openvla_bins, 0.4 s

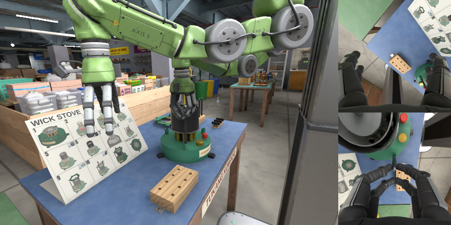R 57 10 672, 6 95 30, 83 12 -54, 7, tips 18 -12 146, 18 11 146, -18 6 145, -18 -5 145. L -158 18 420, 4 96 28, -20 -27 94, 126, tips 18 83 141, 18 -82 142, -18 -82 142, -18 83 142. Base. Camera 1186, -4 -96 -28

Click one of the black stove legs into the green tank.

128 126 127 128 128 128 30 128 121 129 128 136 130 128 137 130 128 120 130 128 128 128 128 128 128 255 128 128 128 128 128 128 128 128 128 128 128 128 128 128 128
